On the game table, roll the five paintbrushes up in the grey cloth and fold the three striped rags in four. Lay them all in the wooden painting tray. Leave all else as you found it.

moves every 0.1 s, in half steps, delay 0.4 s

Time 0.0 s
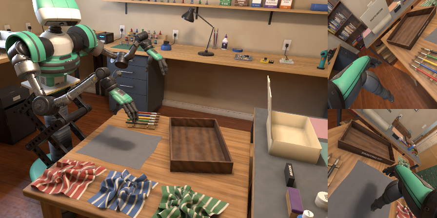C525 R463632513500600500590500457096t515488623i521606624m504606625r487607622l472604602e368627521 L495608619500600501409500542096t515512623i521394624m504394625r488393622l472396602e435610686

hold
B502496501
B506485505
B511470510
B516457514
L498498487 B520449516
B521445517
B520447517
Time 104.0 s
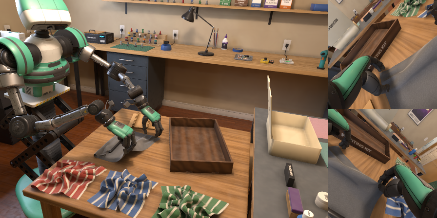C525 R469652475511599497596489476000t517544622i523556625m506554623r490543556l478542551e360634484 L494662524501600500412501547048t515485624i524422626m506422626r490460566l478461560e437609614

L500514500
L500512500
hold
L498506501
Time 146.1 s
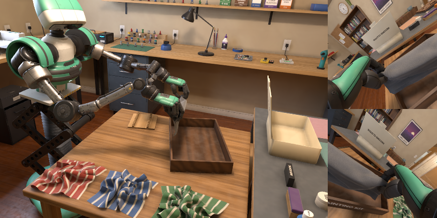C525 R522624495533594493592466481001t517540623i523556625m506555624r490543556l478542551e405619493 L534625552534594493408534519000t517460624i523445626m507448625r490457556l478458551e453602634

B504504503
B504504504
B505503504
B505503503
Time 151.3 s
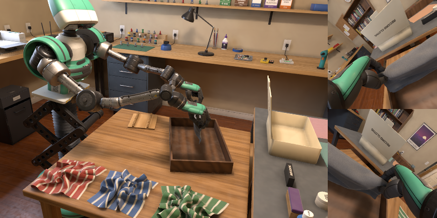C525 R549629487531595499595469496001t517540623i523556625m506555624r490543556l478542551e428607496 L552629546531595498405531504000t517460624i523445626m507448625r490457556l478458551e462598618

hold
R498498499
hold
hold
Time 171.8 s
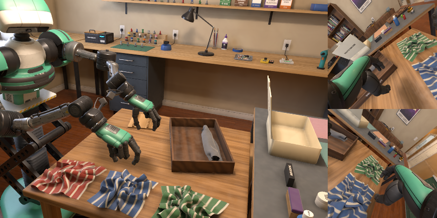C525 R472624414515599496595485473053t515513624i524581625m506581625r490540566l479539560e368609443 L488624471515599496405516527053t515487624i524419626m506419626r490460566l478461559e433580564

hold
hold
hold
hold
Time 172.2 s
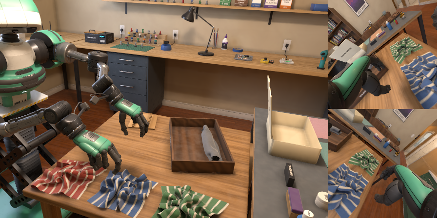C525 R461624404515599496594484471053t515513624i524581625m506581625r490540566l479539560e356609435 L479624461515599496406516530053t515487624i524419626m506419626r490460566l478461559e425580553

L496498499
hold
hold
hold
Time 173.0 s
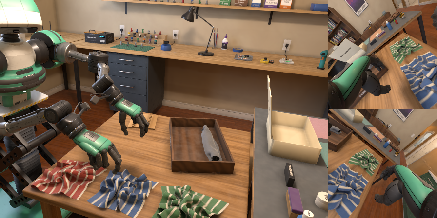C525 R461624405515599495594485471053t515513624i524581625m506581625r490540566l479539560e355609435 L479624461515599496406516530053t515487624i524419626m506419626r490460566l478461559e425580553

R461512512501498502500t500502500i500499500m500499500r499500500 L467514505501506502500t500497500i500501500m500501500r499500500l501500500
R454516516501496502500t500499500i500499500m500499500r500500501l499500500 L459514505501506502500t500501500i500501500m500501500r500500501
R442520519501496502500r500500501l500500501 L448518506501508502500m500499500r500500501
R433524522501496504500 L442522506501510502500
R429524523503496505500 L440524507503510505500
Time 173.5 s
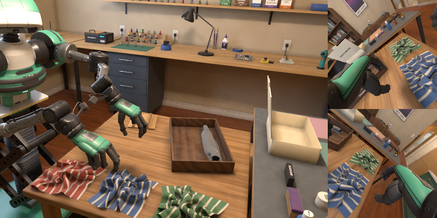C525 R459625406514599495595485471050t515515624i524580625m506580625r490540566l479539560e353611434 L477625461514599495406515531049t515484624i524420625m506420625r490460566l479461559e425581555

R429524523503496505500 L438522507503510505500e504508516
R429524521503494505500 L438524507501510504500e504506516
R431526524503494505500 L438524507501510504500
R431526524503496505500 L436526506503512505500
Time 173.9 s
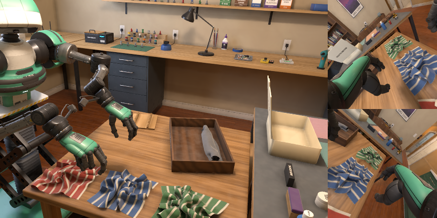C525 R449628409513599496595486473050t515515624i524580625m506579625r490540566l478539560e342618432 L468629462513599495408514536049t515485624i524421626m506421625r490460566l479461559e427584559

R431528524503496505500 L436526506503512505500
R434532525503496505500 L436532506503510505500
R441536524502496507500 L436538506503510505500
R450540523502496507500 L442542506502508507500
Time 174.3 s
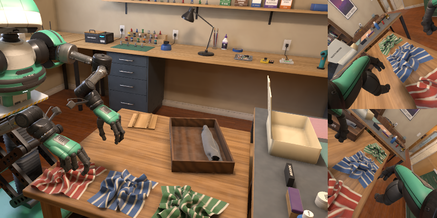C525 R434633413510599497597490476050t515514624i524580625m506579625r490540567l479539560e328623431 L455634463510599495410511542050t515485624i524421626m506420625r490460566l479461559e427586562

R458542523503496505500 L451542504502508507500e496516501
R467540522503496505500 L460540503500506506500e497512497
R474536519503496505500 L464536502501504504500
R478532517503498505500 L470532502501502504500
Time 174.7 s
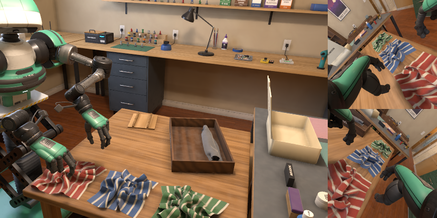C525 R419641419507600499598493479050t515514624i524580625m506579625r490540567l479539560e314626432 L440641465506600497414507550050t515485624i524421626m506420625r490460566l479461559e427590564

R482526513 L477526500501502504500
R486520511501498502500 L481520501501502502500
R490514507501498502500 L487514502501502502500
R494508505 L493508502
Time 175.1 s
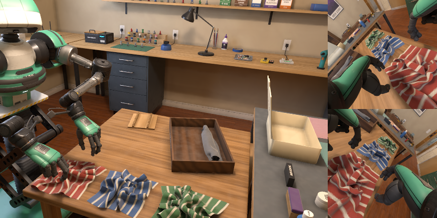C525 R411649424503600501598497482050t515514624i524580625m506579625r490540567l479539560e306628434 L431650465502600497416503554050t515485624i524421626m506420625r490460566l479461559e426594564

L498502499
hold
L500498500
R500500500t500497500i500503500m500503500 L502500501t500503500i500497500m500498500
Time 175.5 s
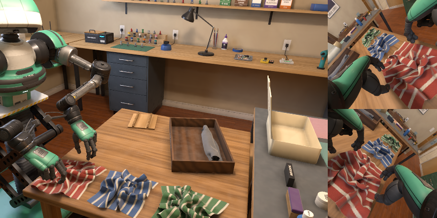C525 R408654426501600502599499483050t515514624i524580625m506579625r490540567l479539560e303628436 L427654465500600498417501555050t515485624i524421626m506420625r490460566l479461559e425596563

R506506500500498500500t500493500i500507500m500508500 L507506498t500506500i500495500m500495500
R515512498m500507500 L514514496500502500500t500505500i500495500
R524520497500496500500 L521520494
R526522495500494500500 L526522491
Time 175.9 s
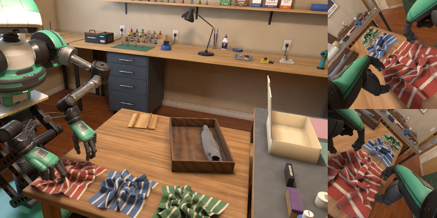C525 R408654426501600502599500483050t515514624i524580625m506579625r490540567l479539560e302628436 L426655465499600498417500555050t515485624i524421626m506420625r490460566l479461559e425596563

R524524497 L524524490500502500500
R520524497500496500500 L519524493
R513524498 L514524496
R509524498 L507524498
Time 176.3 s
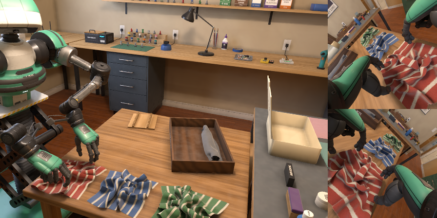C525 R411657426501600502599500485063t515508624i524586625m506586625r490540567l479539560e305629436 L429657465499600498417500556059t515490624i524416626m507416625r490460566l479461559e424597563

R502522499 L502522499
R500518500 L500518500
R499514502 L500512500
R499510502 L500508500e501498498
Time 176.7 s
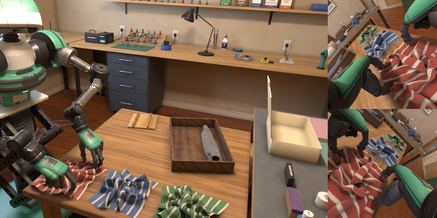C525 R415663425500600502599500488064t515508624i524586625m506586625r490540567l479539560e309630436 L433663463499600499418500557060t515490624i524416626m507416625r490460566l479461559e423599562

L499508502e501496498
hold
Rt500499501
Lm500500501
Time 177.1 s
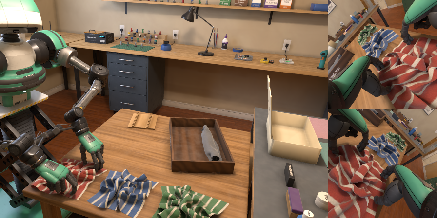C525 R415666425501600502599499487064t515508624i524586625m506586625r490540567l479539560e309630437 L434666463499600498418500557060t515490624i524416626m506416625r490460566l479461559e422601561

Rt501498501i500502500m500502501 Lt500503500i500498500m500498501
Rt501491500i500507500m500509501 Lt500510500i500492500m500491501
R498508499500498500500t501483499i500512500m500517500 Lt500517500i500487500m499483501
Rt501477496i500512500m500525499 Lt501522497i500487500m499475499
Rt501479494i500509500m500524498 Lt501522494i500487499m499473498
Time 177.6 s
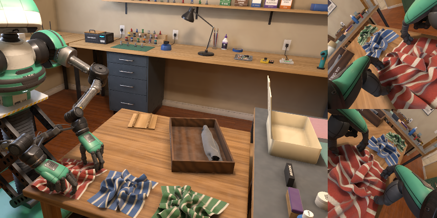C525 R415666425501600502599499487064t515508625i524586625m506586625r490540567l479539560e309630437 L434666463500600498418501557060t515491624i524416626m507416625r490460566l479461559e422600561

Rt501486494m500517498 Lt501513496m500479498
Rt500499500i500504499 Lt500501500i500495499m500488498
Rt499506503i500503499m500502500 Lt499494502m500496499
Rt499508504i500503499m500494501 Lt499494503m500501500
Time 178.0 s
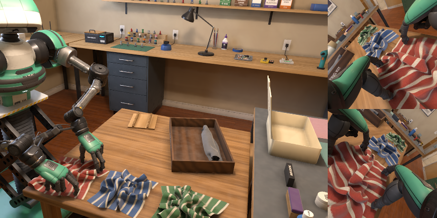C525 R415666425501600501599499488096t516488623i524600625m506606625r490540567l479539560e308630437 L433667463500600498418501557096t515510623i524401626m506397625r490460566l479461559e422600561

Ri500503499m500490502 Lm500504501
Rt500504501m500489502 Lt500498501m500510502
Rt500503501i499500500m500490502 Lt500497501m500511502
Rt500503501i500499500m500491501 L500502500m500511502
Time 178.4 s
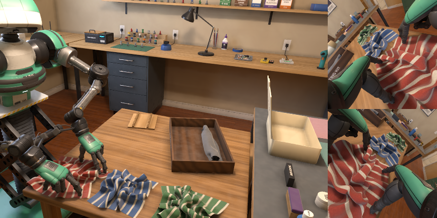C525 R415667425501600502599499488096t516482621i524604625m506618623r490540567l479539560e308630438 L433667463500600498418501557096t516516622i524394624m506381623r490460566l479461559e422600561

Rm500492501 Lm500510502
hold
Lm500508502
hold
